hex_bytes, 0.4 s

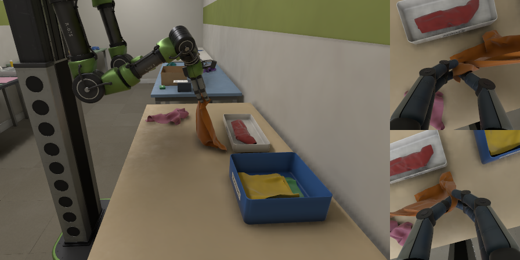R 35 274 932, 29 95 -5, -17 0 -99, 0, tips 0 -5 146, 12 2 147, -12 5 147. L 29 325 1166, 36 92 -13, -33 0 -95, 0, tips 0 6 145, 12 -2 147, -12 -3 146. Base. Camera 524, 0 40 91, 100 0 0

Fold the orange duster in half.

5658B295281A79D7B6FFF8008008008008008008008008005F58C98C781F7797C2FFF800800800800800800800800800800800800
